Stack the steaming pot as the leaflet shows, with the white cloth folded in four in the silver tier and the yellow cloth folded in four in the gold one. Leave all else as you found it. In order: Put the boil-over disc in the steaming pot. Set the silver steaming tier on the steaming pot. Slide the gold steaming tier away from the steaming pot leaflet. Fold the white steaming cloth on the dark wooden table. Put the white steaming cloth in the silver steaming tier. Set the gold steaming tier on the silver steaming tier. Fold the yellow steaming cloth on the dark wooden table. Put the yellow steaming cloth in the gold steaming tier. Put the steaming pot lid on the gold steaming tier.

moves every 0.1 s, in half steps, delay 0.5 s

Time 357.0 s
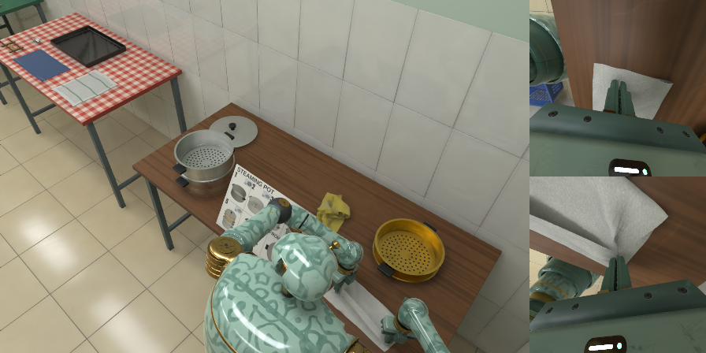C546 R607861396483598499597517486002e627795326 L568859447489599492578514561002e512780479

hold
R500500500500498500500 L498500499500498500500
hold
R498500499498500499495 L498498499500500500495
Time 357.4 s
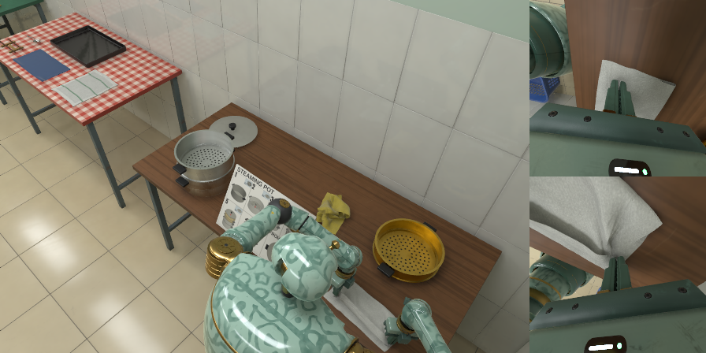C546 R610862396482598498598518494002e627795326 L566861443490599491572514568002e512780478

R495498493 L494498495
R488498488500500500495 L489500490500500500496
R481500480 L479500483
R476500473500500500497 L469498476500500500497
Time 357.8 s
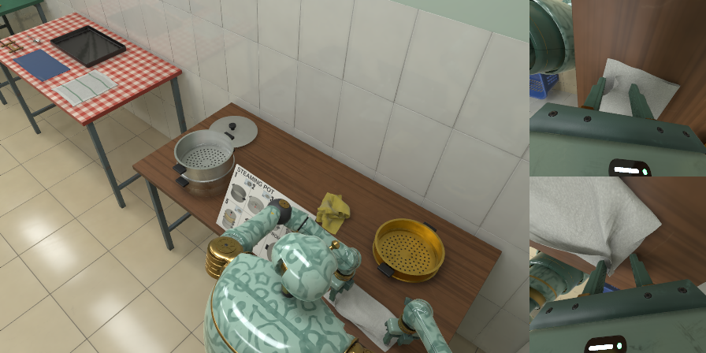C546 R611863396482598498598518497042e627795327 L566861441490599490570514570042e512781478

R470498470 L467498473
R469498472 L468498474
R477500478 L475500479
R487500485500500500500 L484500488
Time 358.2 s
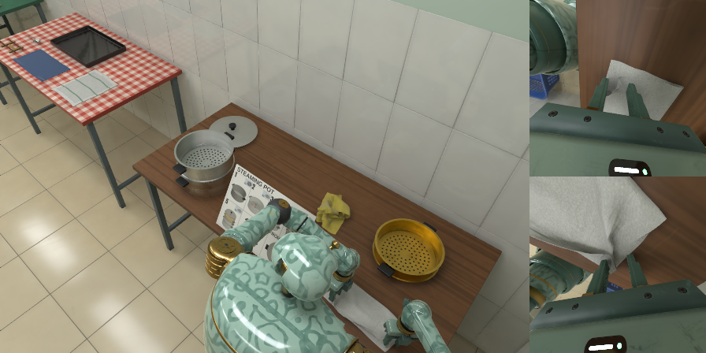C546 R609862394482598497598518497033e627795326 L564861440490599490570514570033e511781479

R495500493 L492500494
hold
R498498499
hold
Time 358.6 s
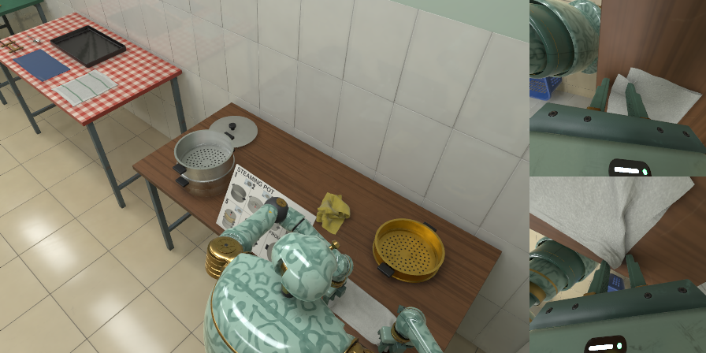C546 R603862388483598497598517497030e627794320 L557861434491599490570514570030e509781480

hold
R500484500500500500510 L500484500502500501510
R499468502500500500514 L500466500502500501514
R498450508501502498500 L498450499500494500500
R498438519498506499500 L496438498500486500500
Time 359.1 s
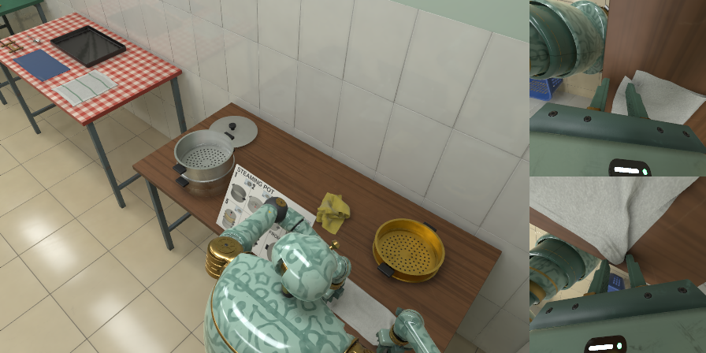C546 R602862386483598497598517497030e626794319 L556861433490599490570514570030e509781480

R498446541496512498500 L494444495500474500500
R495462564495518496500 L492462494503458499500
R494474581494524495500 L492474494503446499500
R492480590492526494503 L490482493502440501503
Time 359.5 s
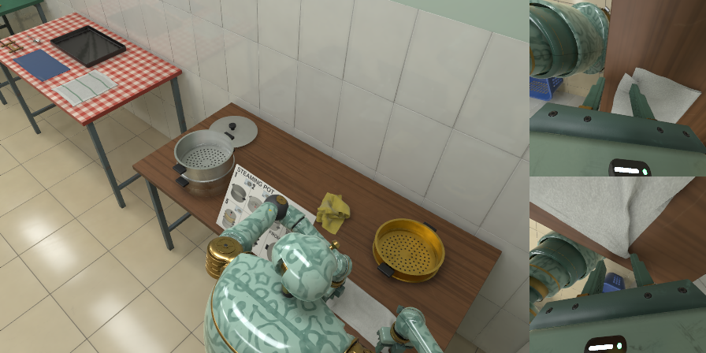C546 R602859387483598497598517497044e627793319 L556858433490599491570514570044e509778481

R490482593492528494500 L488484492502438501500
R492484594495528493500 L488484492503438499500
R491486591494526495500 L488486492503438499500
R488486590494526495500 L491488496504438502500
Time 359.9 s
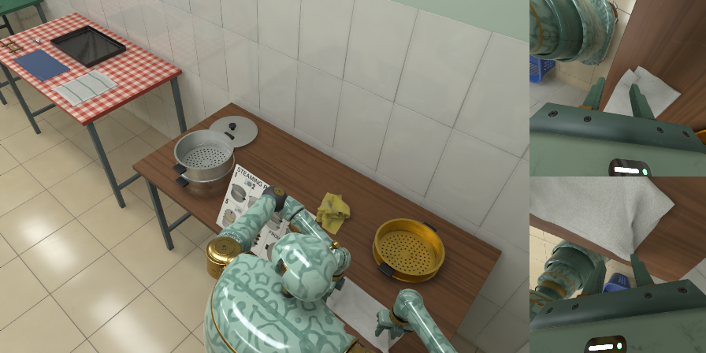C546 R601847398485599497598514486044e630790328 L554846432494599490550512586044e508770484

R481490589494528495500 L499492502504438502500
R472498586493528497500 L506498510502438501500
R460506583493526497500 L515506519501438503500
R451510578493526497500 L523510527503440504500
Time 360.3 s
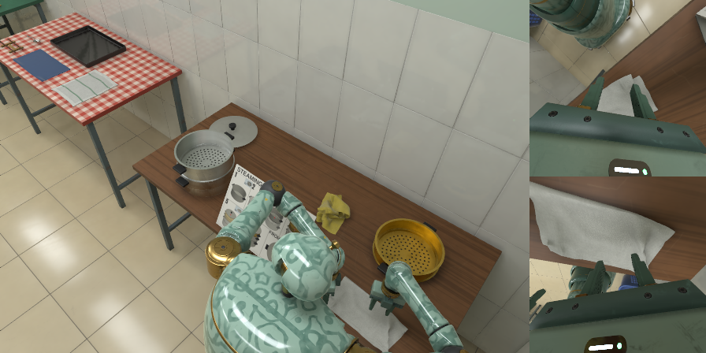C546 R600844419488599493593508464047e629789351 L552842430500600490505510599047e506765485

R448514575493526497500 L526514528504440502500
R450520571493526497500 L524518527502442501500
R459532558495522497500 L518530522502454501500
R469540541496514498500 L513540515502468501500
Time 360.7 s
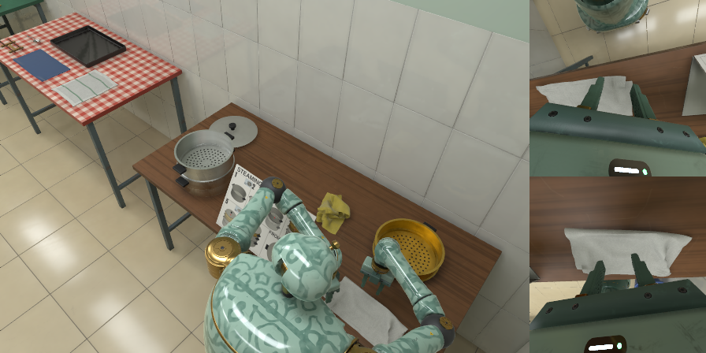C546 R595842438489599489584503445047e621785373 L553841431503600493458508590047e506761485

R483542521500508500500 L508538506502482501500
R495534506 L504530502500494500500
R500520500 L500516500
L498504499
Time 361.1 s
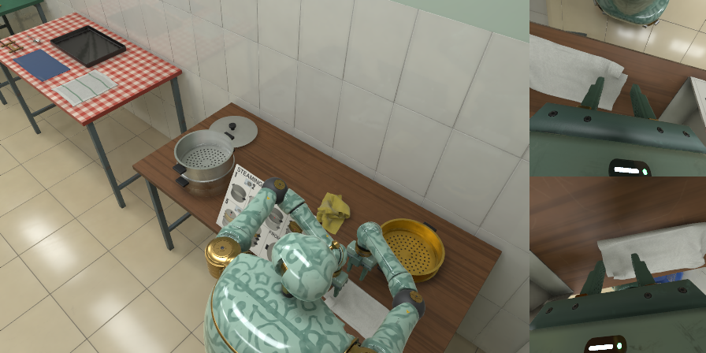C546 R584846455489598484571496430047e605784391 L558845438504600496423505563047e508760485

hold
hold
R497506496 L500506500
R496514494 L498512499500500500503
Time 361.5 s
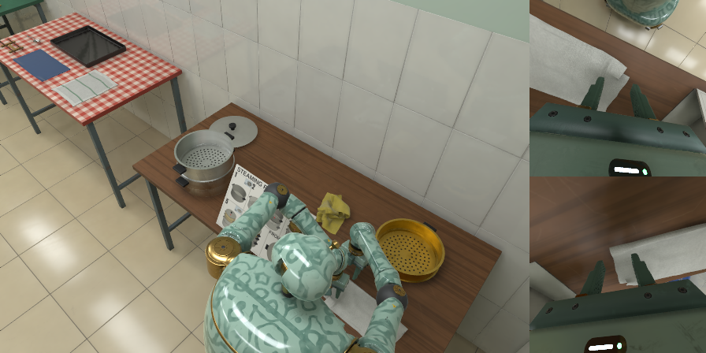C546 R581854459488598484567496426047e595787397 L560853439503600497416504554047e510766483

R494522490 L497522501
R492530489 L499532502
R492534489 L499534502
R495530493 L497528501
R496524494 L498522499
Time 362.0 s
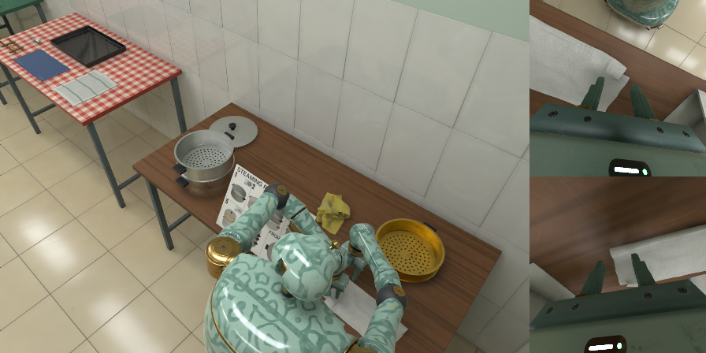C546 R581855459489598484567496426047e595788397 L560854440504600497416505554047e509767483

R499516497 L500518500
R500510500 L500512500
R500514500 L500508500
R501514498498500499500
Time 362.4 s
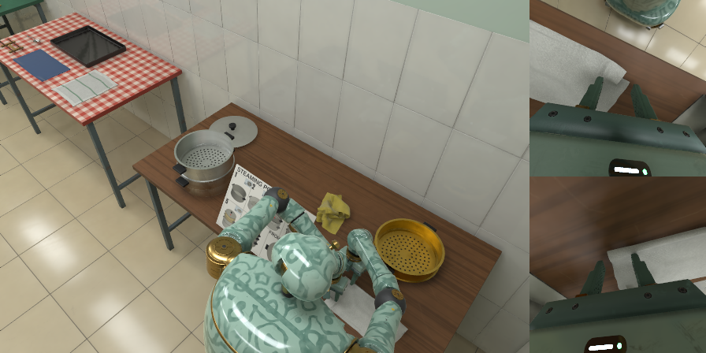C546 R579861457489598484567496426047e594791396 L559860440503600497416504554050e509771483

hold
hold
hold
L499504502
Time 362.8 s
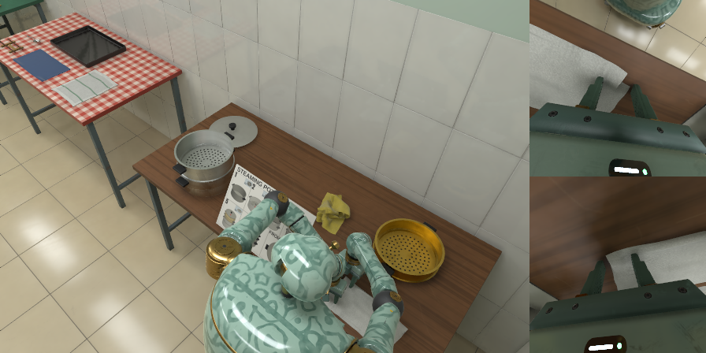C546 R579864456488598485568497426046e593793395 L559864440504600497416504554050e509774482

L499506502
hold
L499508502
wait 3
R500512500
hold
R501510498
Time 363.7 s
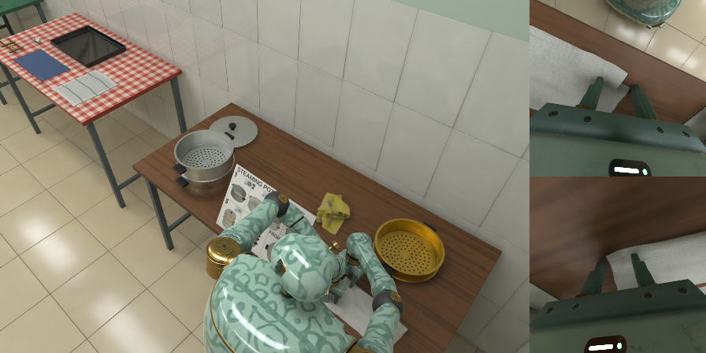C546 R579864456488598485568497427046e593793395 L559865440503600498416504554049e510774482

L501506503
R501508498 L502506501
R502508496498500499492 L504506500499500497492
R505508494 L506506496
R507508490498500499487 L512506494499500497483
R511508487 L512506493498500499500
R510508489498500499490 L515506492498500499490
